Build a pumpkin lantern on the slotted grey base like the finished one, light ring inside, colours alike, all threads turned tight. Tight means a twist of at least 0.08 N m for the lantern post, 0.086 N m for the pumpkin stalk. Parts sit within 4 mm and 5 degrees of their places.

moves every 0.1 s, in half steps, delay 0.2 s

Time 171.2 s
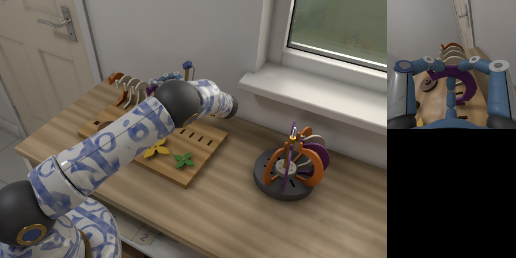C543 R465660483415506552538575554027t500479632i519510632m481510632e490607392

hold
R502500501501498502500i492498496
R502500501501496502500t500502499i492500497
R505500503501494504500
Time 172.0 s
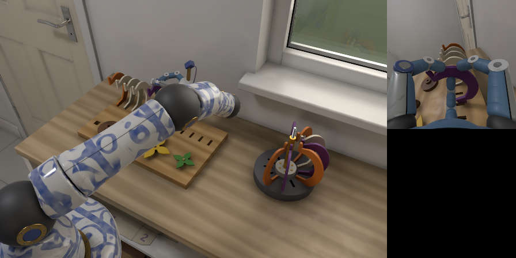C543 R466660483413504550535575555026t500479631i519508632m481510632e490611393

Ri492501496
hold
Rm510495494
hold
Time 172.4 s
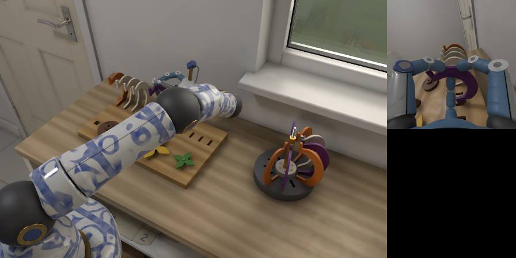C543 R466660484412502548532576556026t500479631i518508631m480510633e490613394

Rt500502500i492501497
hold
hold
R500500500498498501500
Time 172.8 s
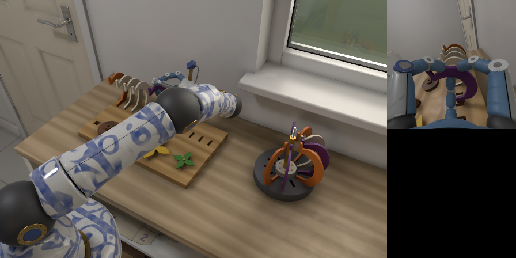C543 R466660484412502548532576556026t500479631i518508631m480510633e490613394

R501500502494498500500
R501498502491498498500
R501496502489500499500
R500498500492500500500t500501499i492502497
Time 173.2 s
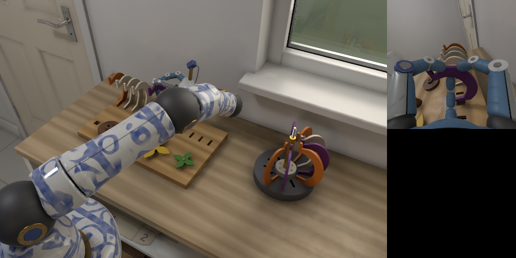C543 R466660484412503547532578554026t500479632i518508631m480510633e489613394

R500500500494500500500
hold
hold
Rm511496493
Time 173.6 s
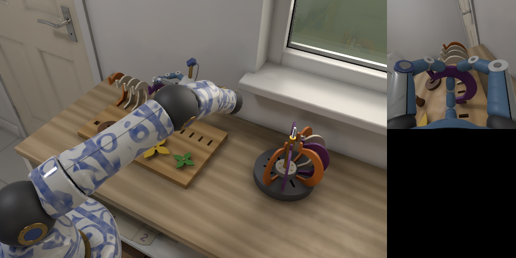C543 R466660484412506546532580550026t500479632i518509632m480510633e488612395

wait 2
R500498500500498500500
R501500502502498501500
R502500499503496503500
R502500499505496503500
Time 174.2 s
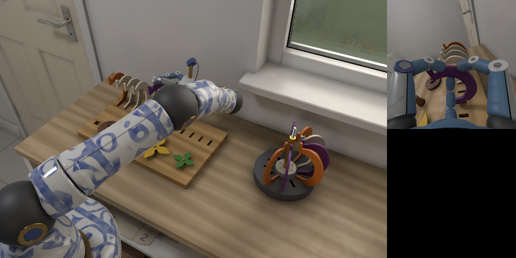C543 R466660484412506546532580550026t500479632i518509632m480510633e488612395

R500500500504496501500
R500500500502498501500
hold
hold
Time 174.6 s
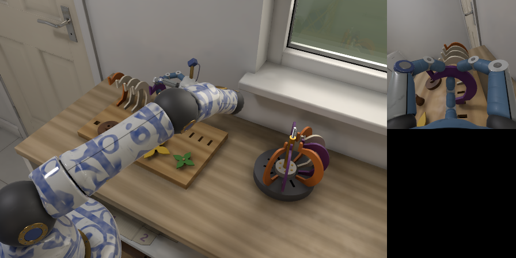C543 R467660484410504544529579553026t500479632i518509632m480510633e488615396

hold
Rt500501500
hold
hold
hold
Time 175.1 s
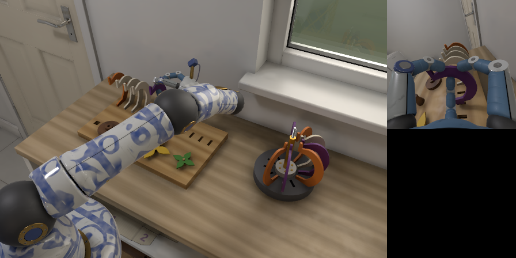C543 R467660484410503544529579554026t500479632i518509632m480510633e488616396

R500502500502500501500
R500506500
R500506500501500502500
R500504500
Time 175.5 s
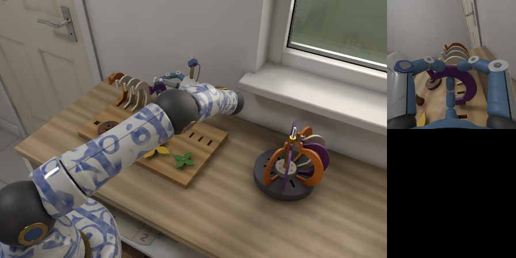C543 R467660484410503544529579554027t500479632i518509632m480509632e488616396

hold
Rm511496492
hold
hold
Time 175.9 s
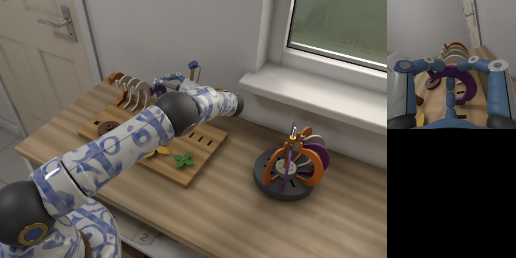C543 R467661484410502544528579554027t500479632i518509632m480509632e488618396

R500498500t500501499m511496493
R500496500i491501496
Rm510497494
R500496500i491499495
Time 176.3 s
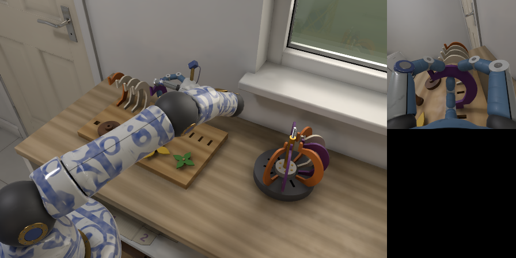C543 R467661484410502544528579554027t500479632i519510632m480509631e488617396

R500494500m511498495
hold
Ri490498495
hold
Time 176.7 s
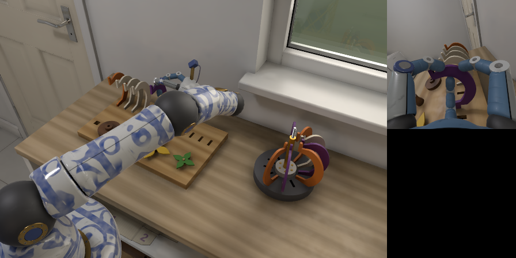C543 R467660484410502544528579554027t500478632i519511633m481509631e488617396

Ri490497494
Rm511499495
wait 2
R498498499504502501500
R497500497509502502500i490496494
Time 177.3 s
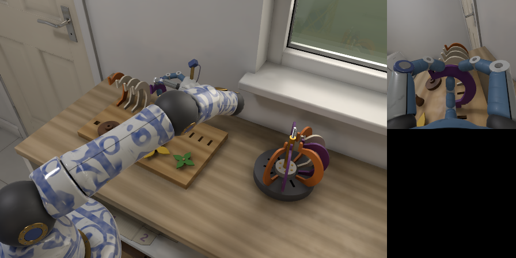C543 R467660484410502544528579554027t500478632i519511633m481509631e488617396

R499500496513504501500
R499500496513506502500m511500495
R499498496513504502500
R497500497511502501500m511500496
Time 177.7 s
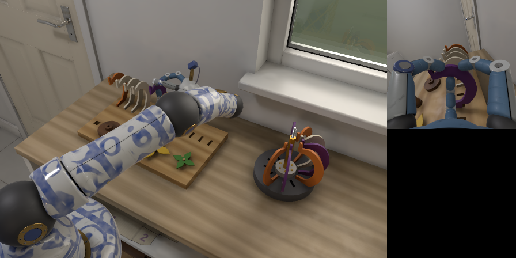C543 R466660484411499545528576558027t500478632i519511633m481509631e489617395

Rm510500496
hold
Rm511500495
hold
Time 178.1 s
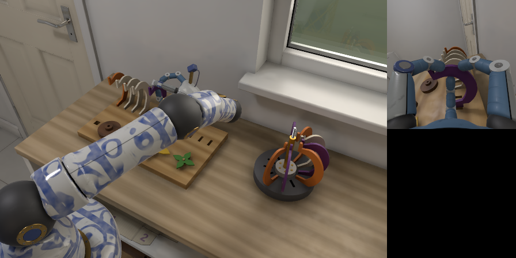C543 R466660483412495547529572563027t500479632i519510633m481509631e490617394

Ri489497493
hold
Ri489498494m510499496
hold
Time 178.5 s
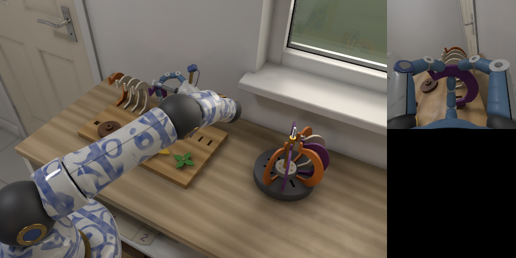C543 R466660483412495547529572563027t500479632i520509632m482510631e490617394

Rm510498495
R500500500496500501500t500502498i492498496m508496495
R501500502492500502500
R501498502487500504500
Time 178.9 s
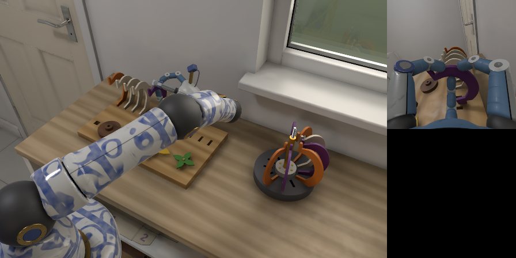C543 R466660483412495547529572563026t500479631i519508632m481511632e490617394

R502498501484498503500
R502500499486498502500
R501500502490500503500
R500500500494500502500
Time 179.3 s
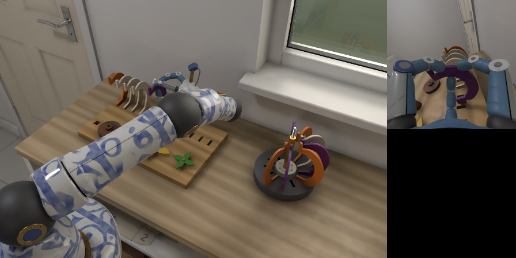C543 R466660484412497547527578556026t500479631i519508632m481510632e490616394

R500500500
hold
hold
hold
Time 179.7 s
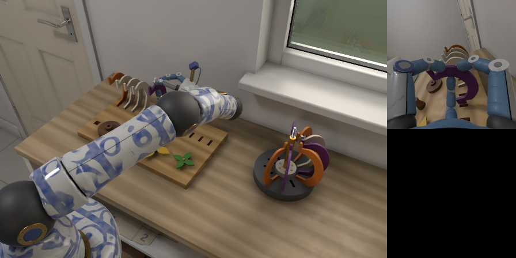C543 R467660484412498547526581552026t500479631i519508632m481510632e489616395

hold
R500498500498498499500
hold
R501498502495496497500
hold
R501498502498498499500t500502499
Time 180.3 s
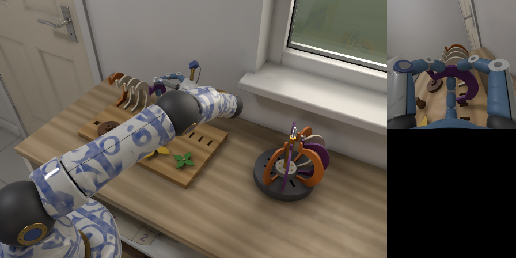C543 R467660484411500546526581552026t500479631i519508632m481510632e489616395

hold
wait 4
R499502498
R499504498
R500506500500498500500
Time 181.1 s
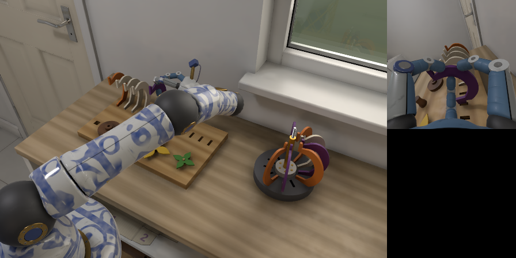C543 R467660484410501544526582551026t500479631i519508632m481510632e488616396

R500506500
hold
hold
R500500500
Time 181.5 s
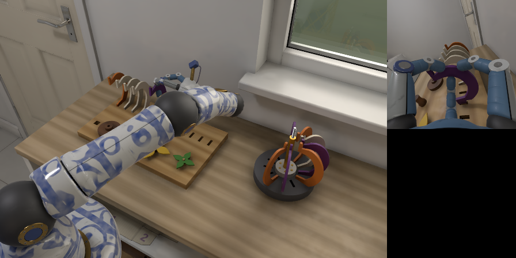C543 R467661484410501544526582551026t500479631i519508632m481510632e488617396

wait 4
R500504500m509496495
hold
Ri492499496
hold
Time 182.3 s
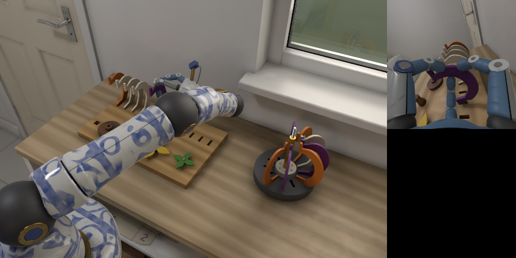C543 R467661484410501544526582551026t500479631i519508632m481510632e488618396

hold
R500502500
R500504500
R498504499
hold
R500500500
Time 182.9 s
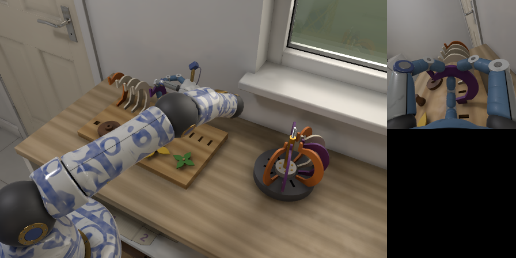C543 R467662484410501544526582551026t500479631i519508632m481510632e488619397

hold
hold
hold
R500502500t500502500
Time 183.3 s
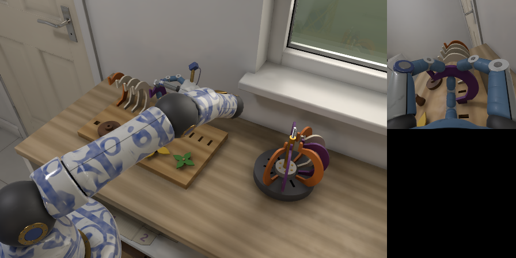C543 R466663484410501543526582551026t500479631i519508632m481510632e488619397

R500506500
R500508500
R500508500t500502499
R499508498
R499508498
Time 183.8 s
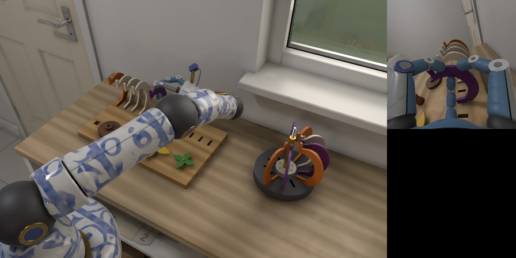C543 R466664484410501543526582551026t500479632i519508632m481510632e488620397

R500506500i491499496
R500504500
hold
hold
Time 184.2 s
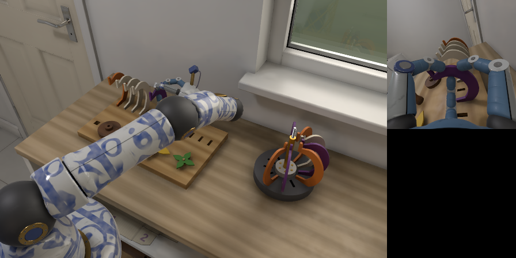C543 R466666484410501544526582551026t500479632i519508632m481510632e488621397

hold
Rt500501499i496500498m505498497
Rt500500499i499500500m501500500
Rt500499500i501501500m499500500
Rt500498500i502501500m498501500
Rt500497501i503501500m497501500
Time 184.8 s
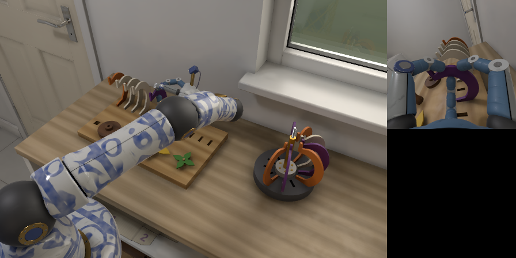C543 R466666484410501544526582551026t500479631i519508632m481510632e488621397

Rt500493501i505504500m495504500
Rt500492501i506506501m494504500
R502500499m495504500
R513498494
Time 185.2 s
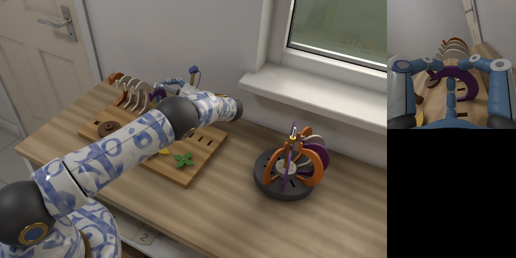C543 R466666484410501544526582551031t500477632i521509632m479511632e488621397

R524498489i501502500
R534492482499500498500t500499500
R540486480496500495500
R535472484489500478500
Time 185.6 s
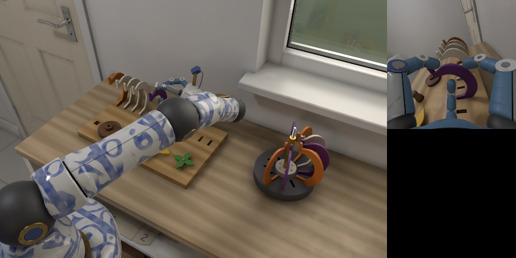C543 R469666483410501544526582551045t500469632i526514633m473515633e489622396

R526462488481500462500
R514452492476500455500
R510448493476500453500
R507450496477500450500
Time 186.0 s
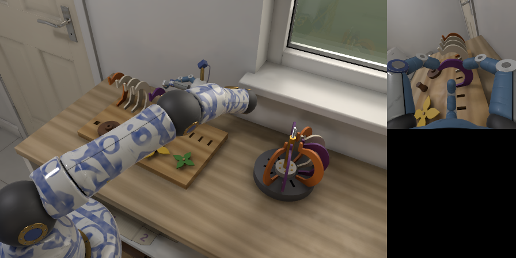C543 R476661480411518543538581545046t500469632i526515632m473515633e489612394

R506454498477500450500
R506460498475500451500
R506466498475500449500
R506470498475500451500
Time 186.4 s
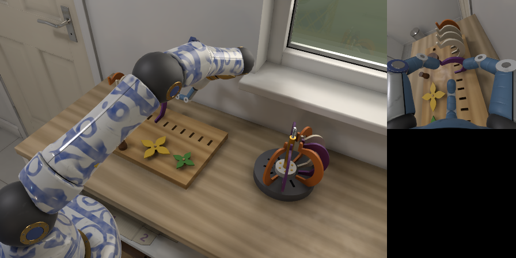C543 R478654478422549538561572534046t500469632i526515632m473515633e480590394

R503472497476500453500
R504472499476500453500
R502474499475500451500
R502476499475500451500
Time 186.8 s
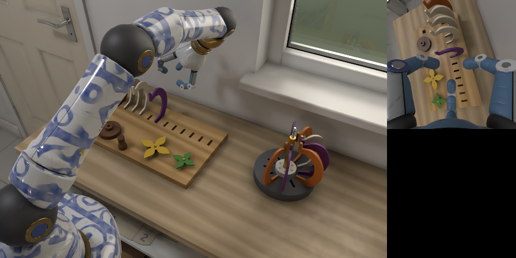C543 R480648477448582525585548522046t500469632i526515632m473515633e467578396

R502478499478500452500
R502480499480500458500
R499484498484500465500
R500488500486500475500
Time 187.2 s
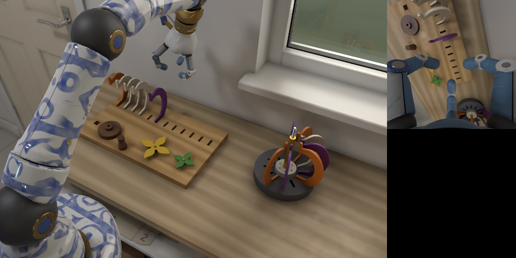C543 R481643477479597510597519516046t500469632i526515632m473515633e455573400

R502490499491500484500
R500496500495500491500
hold
hold
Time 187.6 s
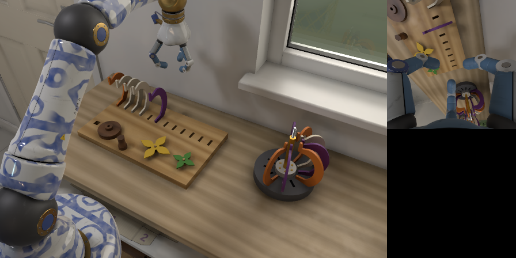C543 R482641476497600501599503515046t500469632i526515632m473515633e448573402

R500500500
Ri501501500
Rt500494506i506503506m495503506
Rt500479514i519511514m481511514
Rt500466514i530517514m471517514
Rt500460508i533519508m467519508
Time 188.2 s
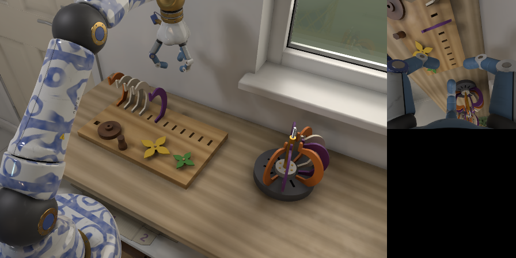C543 R482640476500600500599500515049t500468634i528516634m472516634e447573403

hold
Rt500483498i516509498m484509498
Ri508505499
hold
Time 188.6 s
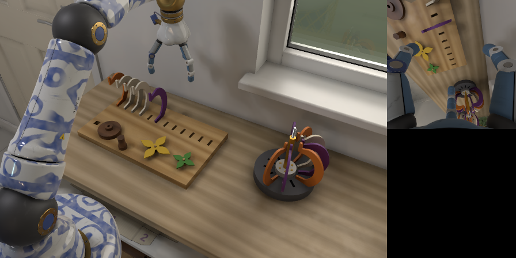C543 R482640476500600500599500515131t500425648i563536648m437536648e447573403

Rm498501500
Rt500502500i499499500m502499500
R498500501500488500500t500512500i494496500m507496500
R494500502500472500500t500513500i490494500m511494500
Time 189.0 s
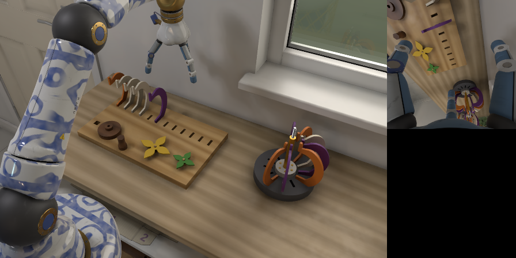C543 R482640476500600500599500515142t500418646i571541647m429541646e447573403

R488498503500452500500t500511500i490495500m510494500
R483498507500432500500t500507500i491495499m510494500
R479496508498420499500i491495499m510494500
R477496509498416499500t500504500i491494500m510494500
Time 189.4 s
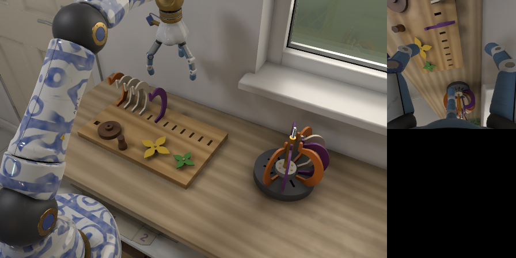C543 R481640477500600500594500534124t500431647i561535647m440535647e447572402

R478498511500414500500t500505500i490494500m510494500
R480498510500414500500t500507500i489494500m510494500
R479496508500412500500t500508500i490494500m510494500
R478496509499412498500t500508500i490494500m510494500
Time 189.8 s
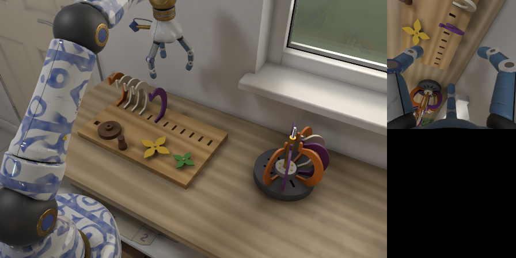C543 R477640479500600500559500581102t500438647i551529647m451528647e448573402

R479498508499414498500t500508500i490494500m511494500
R478498509498414499500t500508500i490494500m511494500
R479498508498414501500t500509500i490494500m511494500
R478498509500412500500t500512500i489494500m511494500
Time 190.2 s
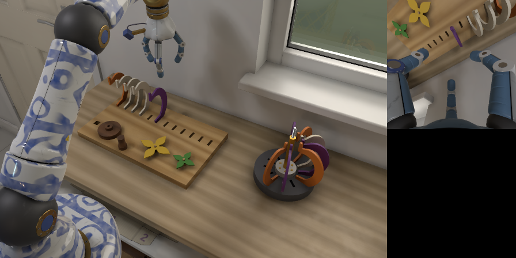C543 R472639480500600500500500600077t500447647i538522647m463521647e448573402

R479508508500414500500t500512500i489494500m511494500
R479522508499418498500t500512500i489494500m509495500
R484552509499432498500t500512500i495497500m505497500
R489578505500452500500t500513500i495497500m503498500
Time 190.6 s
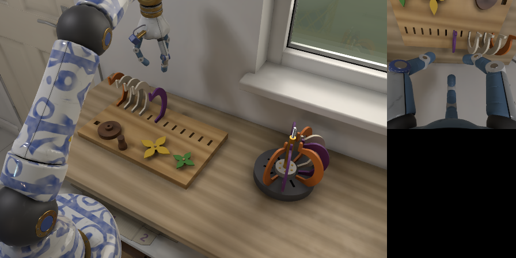C543 R468639482500600500448500585053t500459647i528516647m474515647e449574403

R492584502500472500500t500507500i498499500
R498568501500488500500t500503499i493496498m506496498
R498538501t500503500i499499500m501500500
R500516500t500503499i498499499m503499499
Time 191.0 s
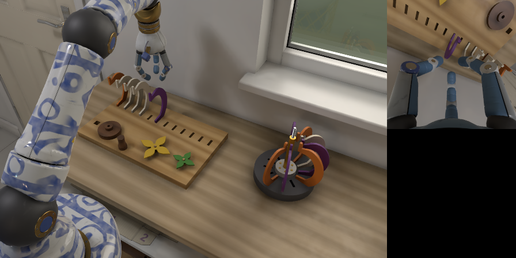C543 R465651483500600500417500555031t500474647i520511647m481511647e451576404

R500502500500500500500t500500501i501501500m498501500
Rt500502500i501501500m498501500
Rt500500501i500500501m500500501
R502510499t500506500i497498501m503498501
R502526499500502500500m504498500
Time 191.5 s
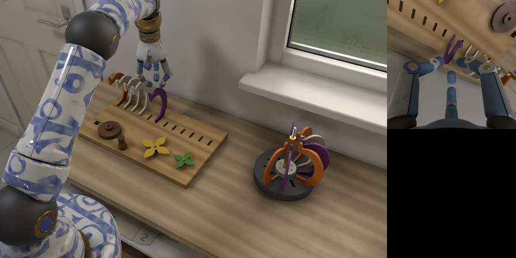C543 R465658483500600500415500553025t500477647i517510646m483510646e451578405

R502534499500504500500t500506500i495497500m505497500
R500530500t500506500i495497500m505497500
R499520498t500506500i495497500m505497500
Rt500506500i495497500m505497500
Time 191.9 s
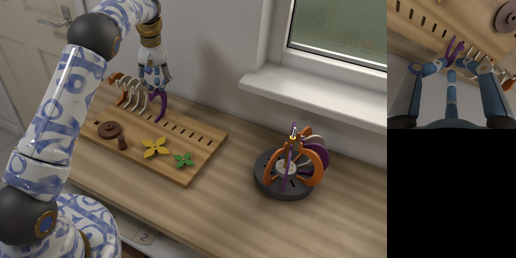C543 R465662483500600500415500553018t500482647i515508647m486508647e452579406

Rt500501499i495497499m501499499
Rt500500499i494496499
R500484500t500504498i497497498m503498498
R500460500t500513494i489493493m513492493
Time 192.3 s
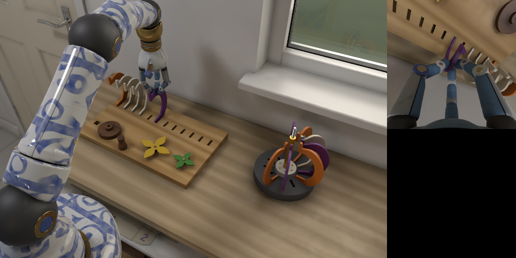C543 R465665483500600500416500554008t500487648i509506648m490506648e452579406

R507448494502512499500t500521489i481488485m522487485
R519450486502530499500t500524486i476484480m524484481
R533456476500552500500i478484481m520484483
R545454468501572502500i478485481m521485482
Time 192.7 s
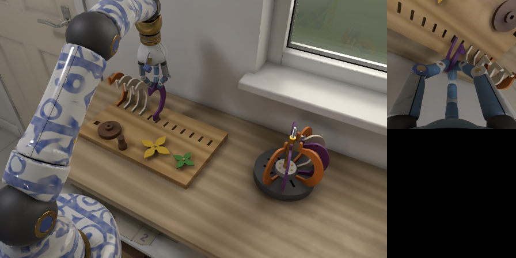C543 R466659483500600500418500557001t500488647i505505646m495505645e451577405

R553452462501584502500t500522487
R556450457501588502500
R556450457501592502500
R557452459500592500500
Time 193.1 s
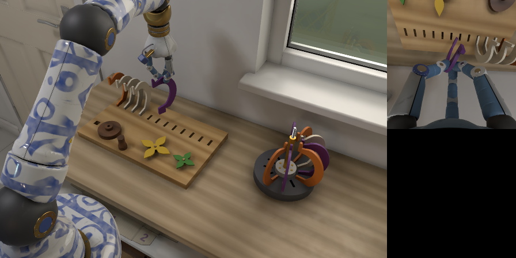C543 R474650477500600501452499588000t500489647i504505645m496505644e452571400

R559452458498592501500
R557452459499592502500
R557450459501592502500
R557450459500590500500
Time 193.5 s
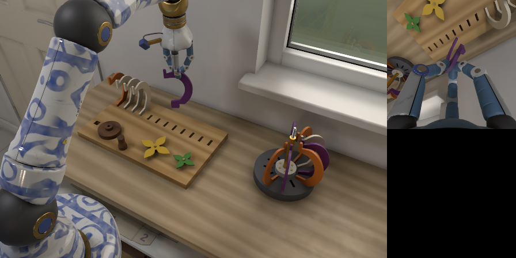C543 R486639468500600500516500599000t500489647i504505645m497505644e452567395

R557452459500590500500
R557452459500592500500
R557456459500592500500
R555464459500592500500
